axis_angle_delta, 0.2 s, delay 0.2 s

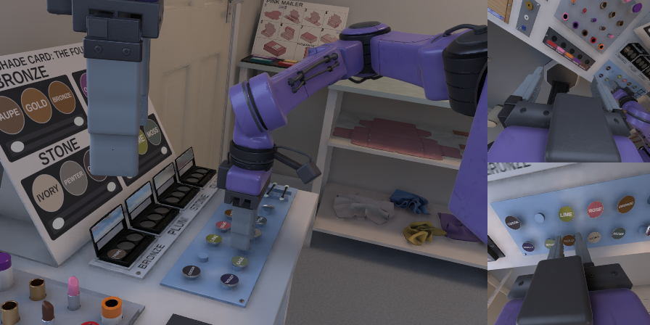R 360 -299 30, 0 0 -100, -37 -93 0, 25. L 513 0 294, 0 0 -100, 0 -100 0, 94. Base. Camera 480 336 409, -16 -92 -37, -99 13 10

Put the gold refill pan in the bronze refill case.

right position: 9.2 -0.1 1.9; rotation: -0.04 0.18 -0.98 0.7; gripper: 2.2
left position: 0.0 0.0 0.0
base: 0.0 0.0 0.0
